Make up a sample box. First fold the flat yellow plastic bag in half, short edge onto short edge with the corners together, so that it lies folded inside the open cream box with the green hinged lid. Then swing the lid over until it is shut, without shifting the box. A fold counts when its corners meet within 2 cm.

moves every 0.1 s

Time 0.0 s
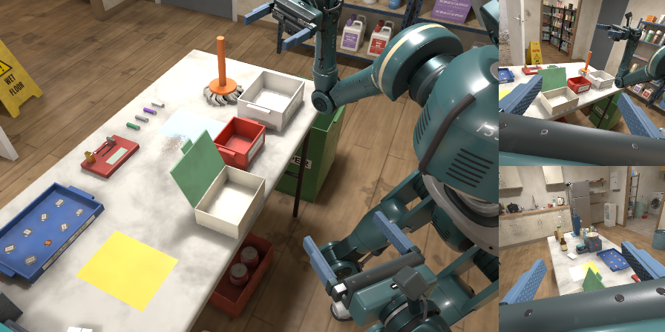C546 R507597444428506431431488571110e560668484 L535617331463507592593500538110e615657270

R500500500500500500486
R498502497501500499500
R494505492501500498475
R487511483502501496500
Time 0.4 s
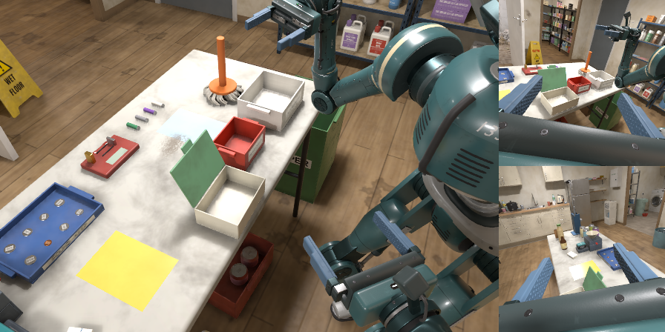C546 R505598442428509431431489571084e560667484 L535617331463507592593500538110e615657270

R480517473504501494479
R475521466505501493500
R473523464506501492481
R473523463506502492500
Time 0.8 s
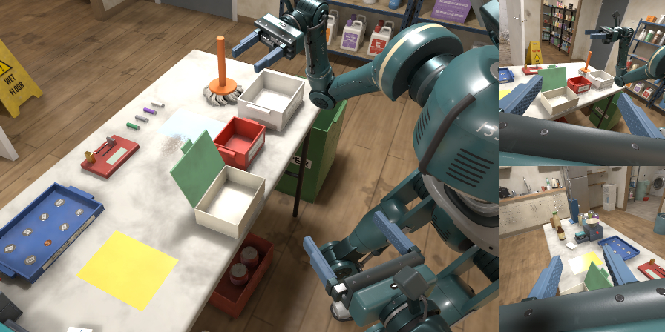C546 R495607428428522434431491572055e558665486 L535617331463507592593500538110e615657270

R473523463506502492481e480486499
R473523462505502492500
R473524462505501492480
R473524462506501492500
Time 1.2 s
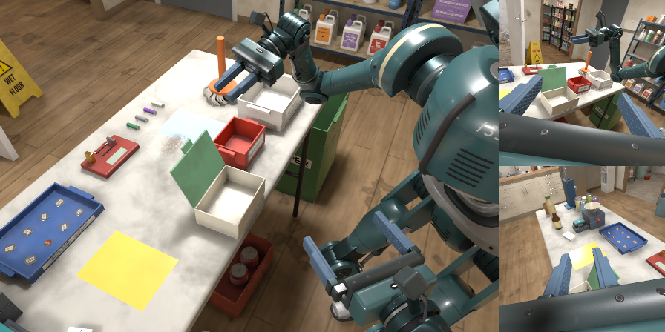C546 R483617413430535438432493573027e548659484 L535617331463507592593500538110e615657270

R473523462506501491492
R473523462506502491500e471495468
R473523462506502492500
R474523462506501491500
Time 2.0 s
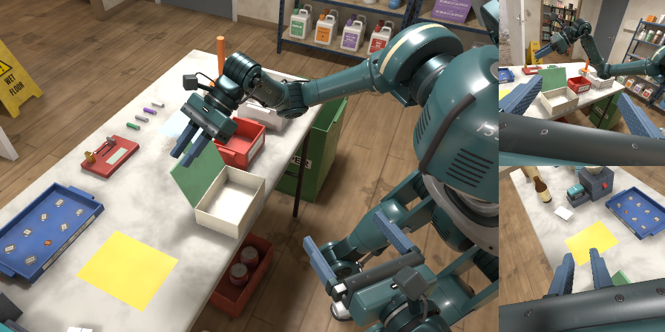C546 R462638383442565451434497575024e528652457 L535617331463507592593500538110e615657270

R478530468507502490500
R479533468506502492500
R480535469504501493500e496498466
R480538471503501494500
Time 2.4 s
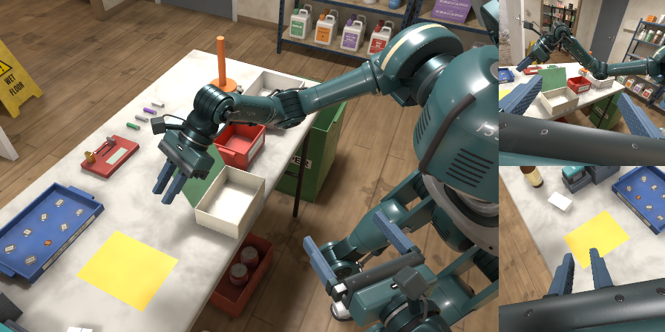C546 R453652370449575458436499577024e524649443 L535617331463507592593500538110e615657270

R481541473503501495500
R483543475504501495500
R485544477504501495500
R488543480503501495500
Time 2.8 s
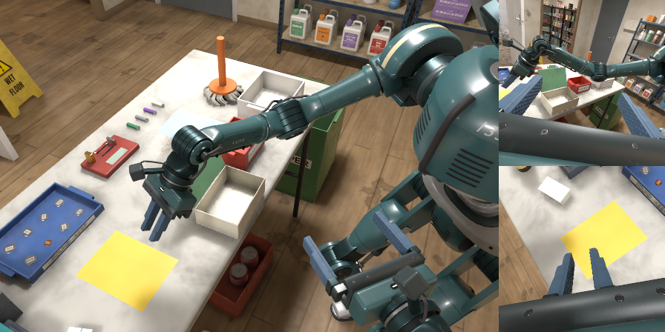C546 R446670361454581463437499577024e523647431 L535617331463507592593500538110e615657270

R491540484503501495500
R493531488503500496500
R495520492502500497500
R498510495
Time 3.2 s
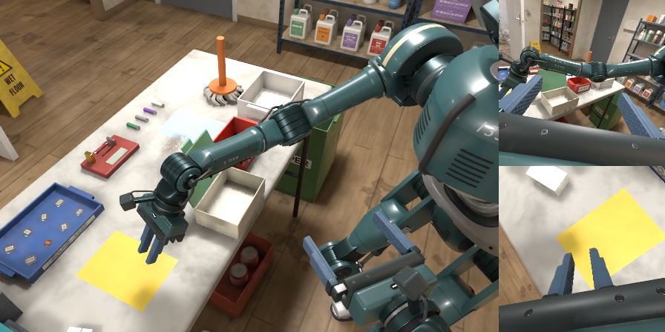C546 R443681357459585467437500578024e524644422 L535617331463507592593500538110e615657270

R499504498
hold
hold
R500501500
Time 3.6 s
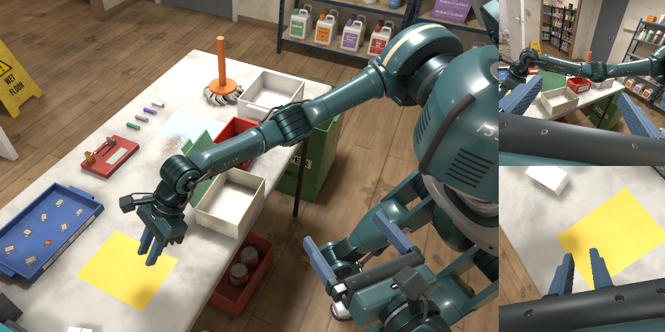C546 R443682357459585467437500578024e524644421 L535617331463507593593500538110e615657270

R500507501
R500516502
R499526503
R498531503499501499500
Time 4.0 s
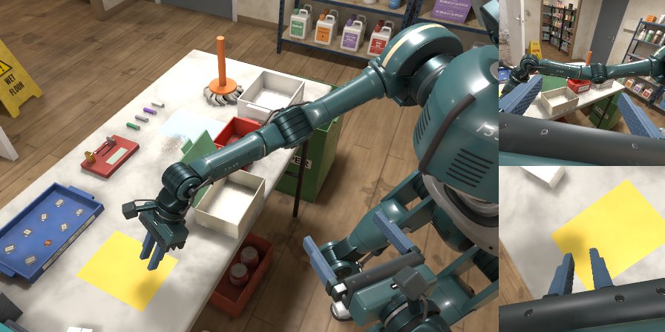C546 R442690358459585467437500578024e525645421 L535617331463507593593500538110e615657270

R499529503
R500523502
R500516501
R500511500
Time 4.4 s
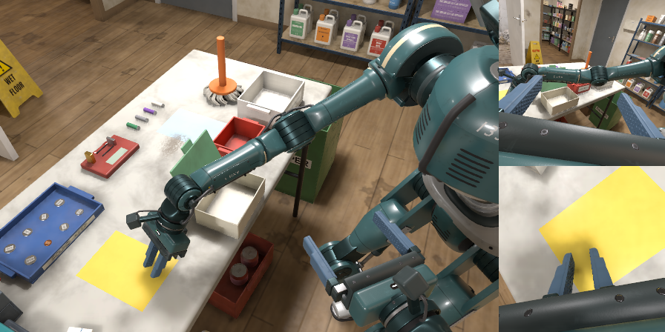C546 R442698358459585466438501578024e526647420 L535617331463507593593500538110e615657270

R500506500
hold
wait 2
R500500499
R499501499500499500500
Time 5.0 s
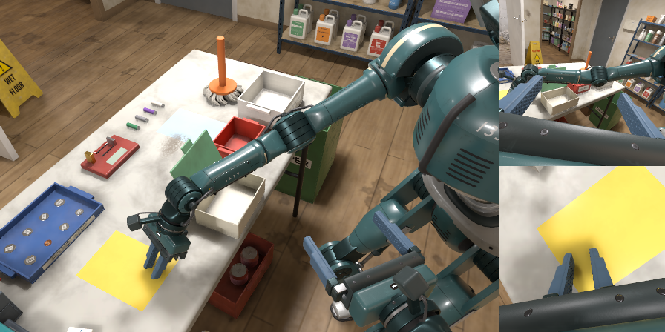C546 R442700358459585466438501578024e526647419 L535617331463507593593500538110e615657270

R499501499
R499502500
R501502500
R503502501
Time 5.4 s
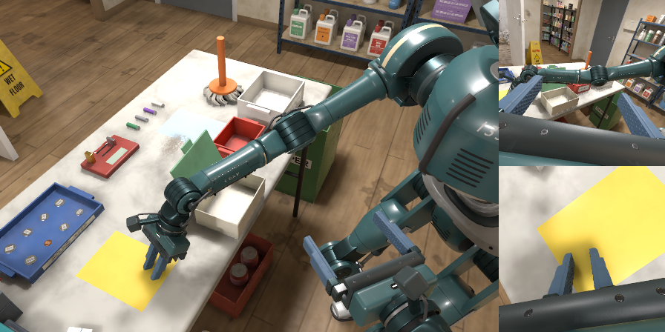C546 R442700358459585466437501578024e526647419 L535617331463507593593500538110e615657270

R506503501501500499500
R510503501502500498500
R514503501503500497500
R518503502503500496500
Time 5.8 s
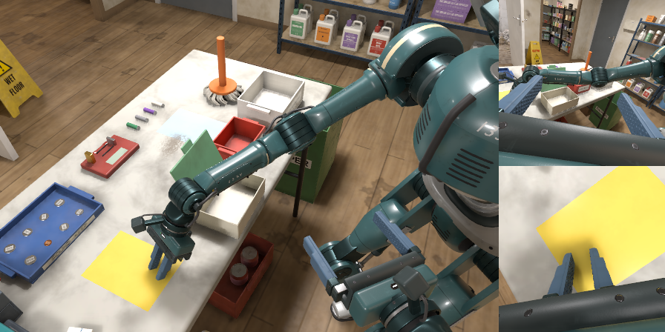C546 R446700358461586468437501578024e527650421 L535617331463507593593500537110e615657270

R521503502503500495500
R524503502504500494500
R526503502505500494500
R526502502505500494500
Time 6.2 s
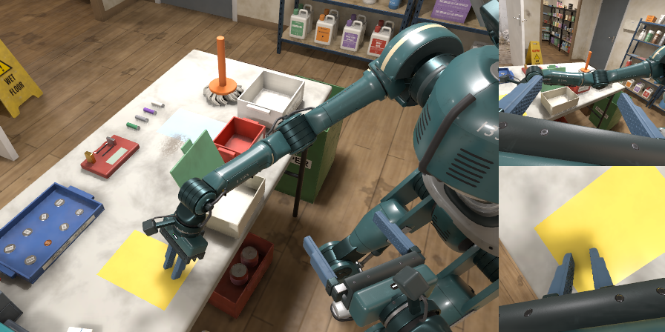C546 R455700358467590472437501578024e528653425 L535617331463507593593500537110e615657270

R525502503504500494500
R524501502504500495500
R521501501504500495500
R517501501503500496500
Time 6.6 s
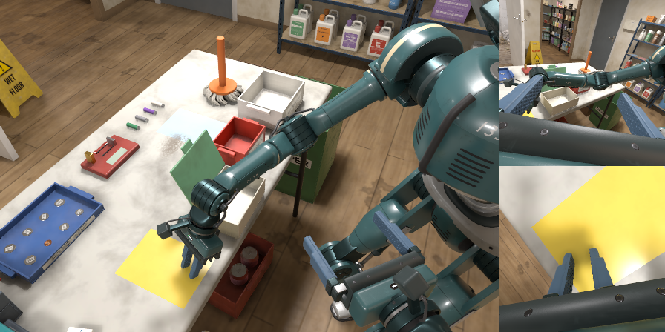C546 R464701359472593477437501578024e529656427 L535617331463507593593500537110e615657270

R513500501502500497500
R509500501501500498500
R505500500
R502501500501500499500
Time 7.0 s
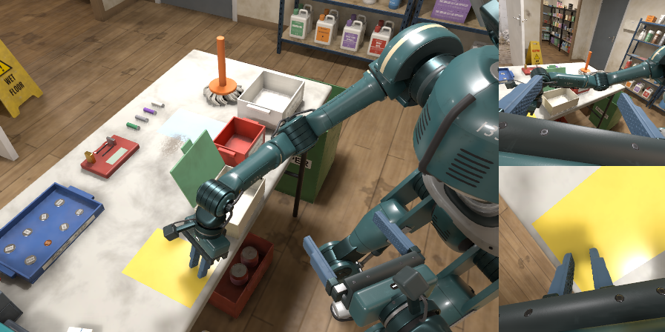C546 R469701359476595479437501578024e530657428 L535617331463507593593500537110e615657270

hold
hold
R500500500
R498494500
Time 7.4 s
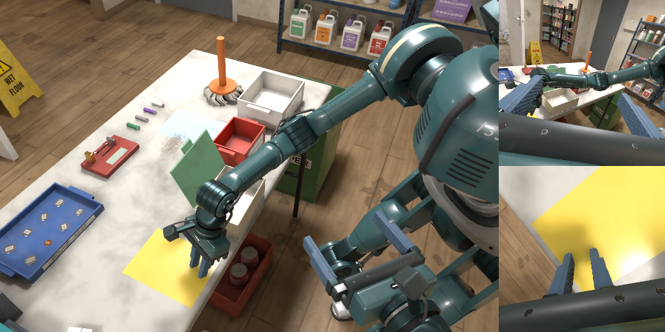C546 R469701359476595480437501578024e530657427 L535617331463507593593500538110e615657270

R496484501
R491478502499497500500
R486479502499491501500
R484484502499486501500
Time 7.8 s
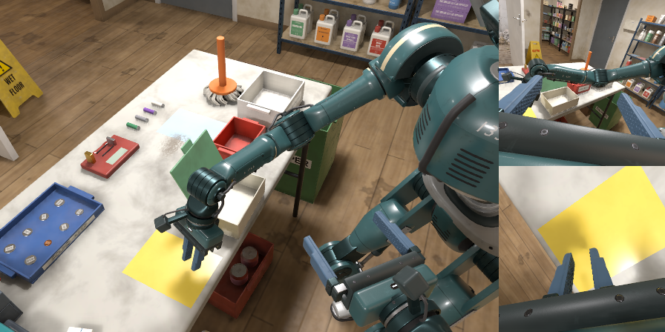C546 R464693360477595477431501573024e527653427 L535617331463507593593500538110e615657270

R484488501498484501500
R484490501498482501500
R484492502498481501500
R484493501499483501500
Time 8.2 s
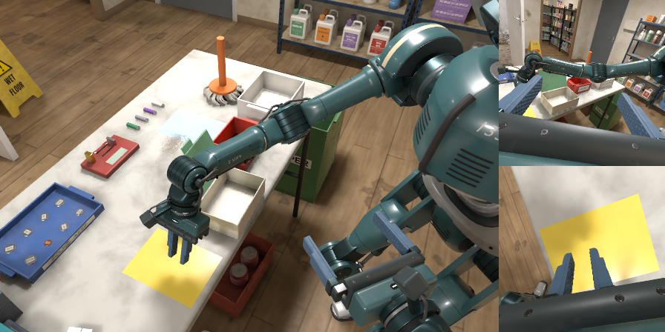C546 R458689361483594470415502553024e524646426 L535617331463507592593500538110e615657270

R487495501499487501500
R491496500499492501500
hold
hold
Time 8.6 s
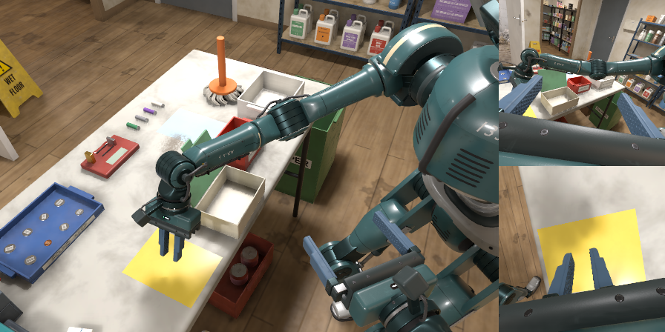C546 R455687361485594468410501544024e522642424 L535617331463507593593500538110e615657270

hold
R499509501501500500500
R498519502502500500500
R498526501502501499500
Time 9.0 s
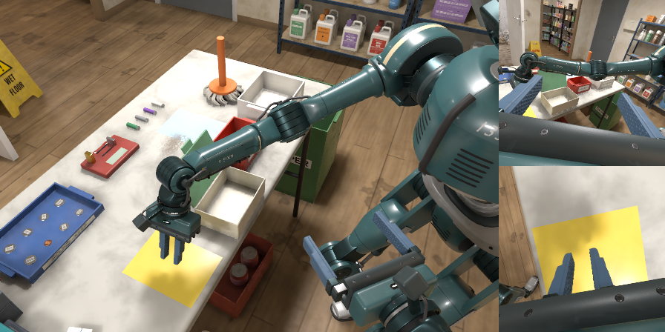C546 R454692362486594469410501544024e523642423 L535617331463507593593500538110e615657270

R498527501
R498521501501500500500
R499515500
hold
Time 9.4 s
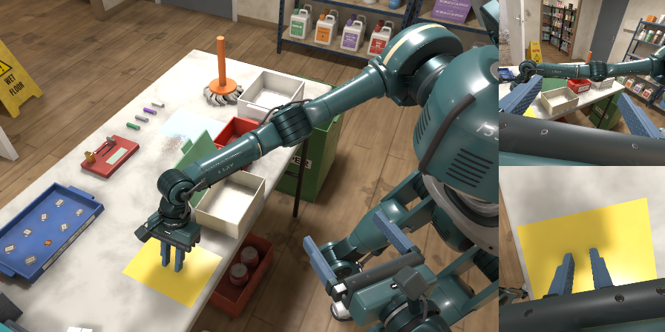C546 R453700362486595471410500545024e524642419 L535617331463507593593500538110e615657270

R500502500
hold
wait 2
R500502500500501500500
R500504499
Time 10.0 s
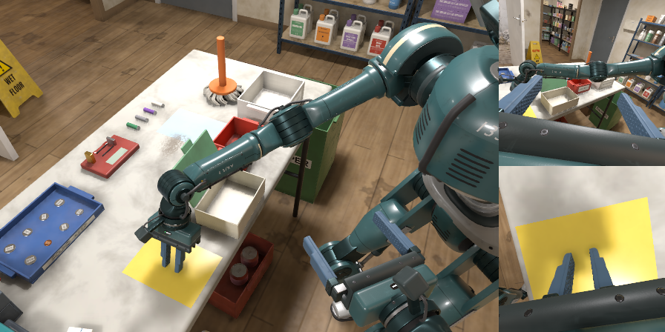C546 R453701362486595471411500545023e524642419 L535617331463507593593500538110e615657270

R501505499
R501506500
R501506500500500499500
hold
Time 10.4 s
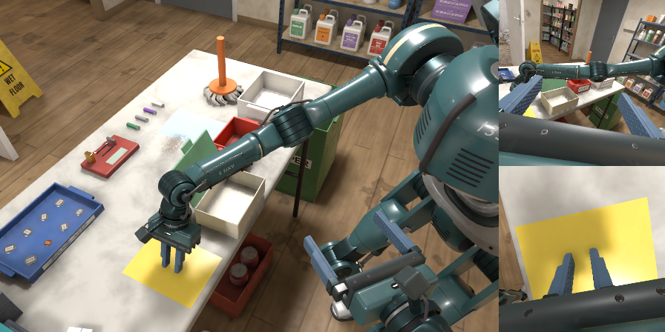C546 R453701362485594471411500545024e524642419 L535616331463507593593500538110e615657270

hold
R501506501500500499495
hold
hold
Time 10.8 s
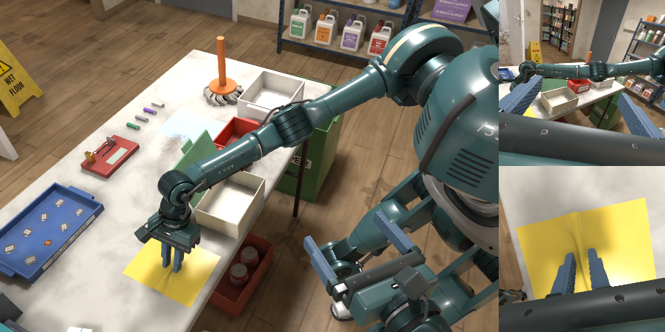C546 R453701362485594471411500545019e524642419 L535617331463507593593500538110e615657270

hold
R502506500500500499495
hold
hold
hold
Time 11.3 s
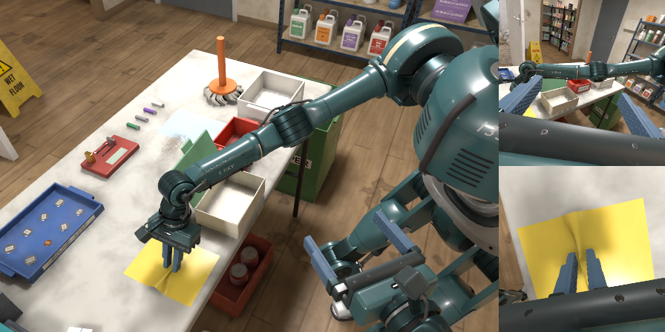C546 R453701362485594471411500545014e524642419 L535616331463507593593500537110e615657270

R502506500500500499495
hold
R501506501500500499497
hold
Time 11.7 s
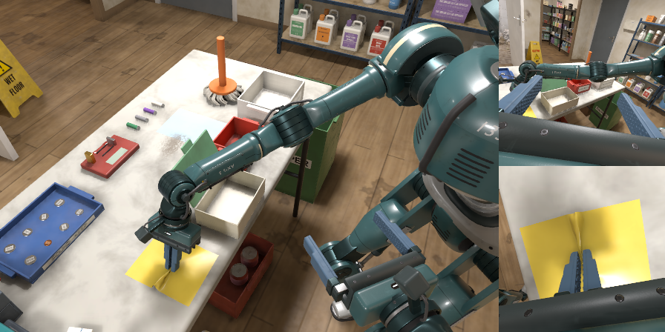C546 R453701362485594470411500545003e524642419 L535616331463507593593500537110e615657270

hold
R501506501500500499495
hold
hold
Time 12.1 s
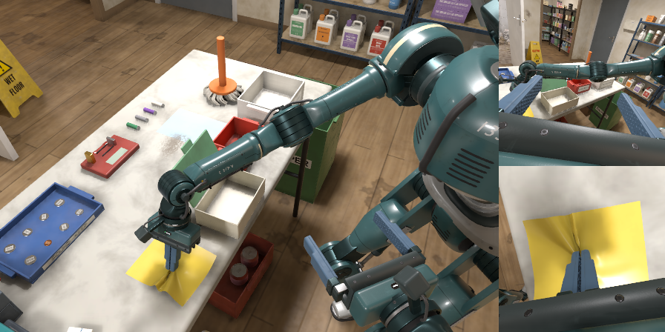C546 R453701362485594470411501545001e524642419 L535616331463507593593500538110e615657270

hold
hold
hold
R501502501
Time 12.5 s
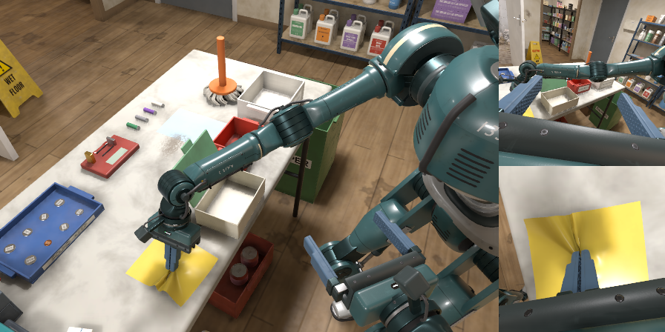C546 R453701362485594470411501545001e524642419 L535616331463507593593500538110e615657270

R501495501
R501483501
R500471500
R499466500
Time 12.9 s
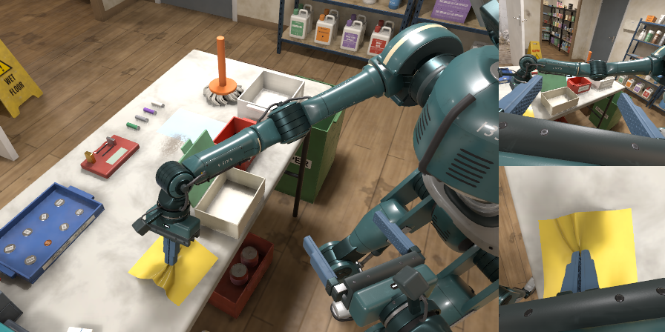C546 R453693362486594470411501545001e523641421 L535616331463507593593500537110e615657270

R500465500
R500464500
R500464500
R502465498501500500500
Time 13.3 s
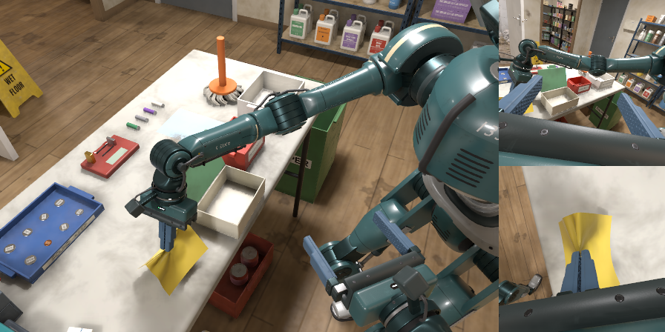C546 R453680362486594470411501546001e520637423 L535616331463507593593500537110e615657270

R505466498
R515468494501499499500
R526473490e500503502
R537481485501499498500
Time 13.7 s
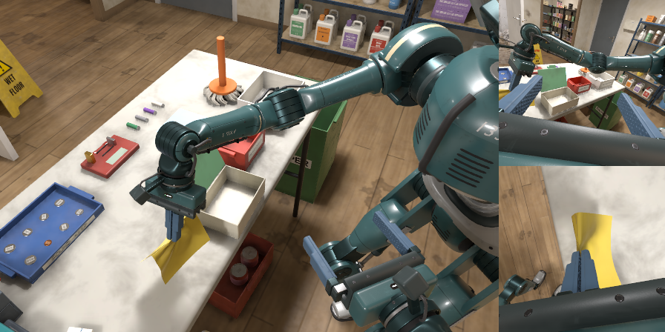C546 R461665358487595471411501545001e519634424 L535617331463507593593500537110e615657270

R544490483501500497500
R548495484502499496500
R550497488502499496500
R550499497502499496500
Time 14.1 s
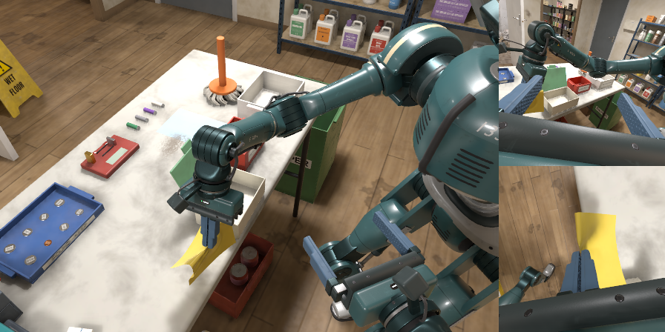C546 R481663352491596473410504544001e521640425 L535617331463507593593500537110e615657270

R550503507502499496500e500510521
R546506519502498496500e496502536
R542508529502498496500e494495545
R537510537502499496500e498497547
